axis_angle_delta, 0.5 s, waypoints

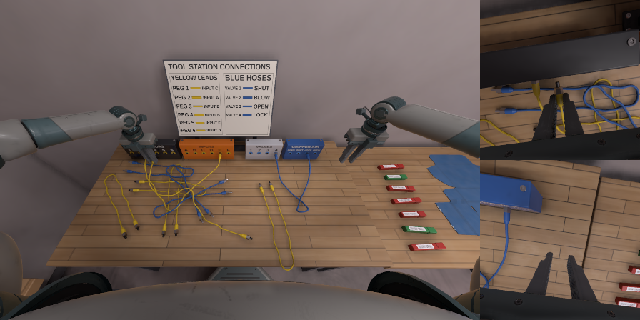R 585 -475 117, 0 0 -100, -1 -100 0, 30. L 623 421 61, 2 0 -100, 0 -100 0, 12. Base. Head 0 52. Camera 131 0 701, 61 0 -79, 0 -100 0

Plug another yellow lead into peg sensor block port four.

right position: 0.0 0.0 0.0; rotation: 1.00 0.00 0.00 0.1
left position: 2.8 -0.1 0.0; rotation: -0.17 -0.98 0.05 0.4; gripper: 0.0
base: 0.0 0.0 0.0
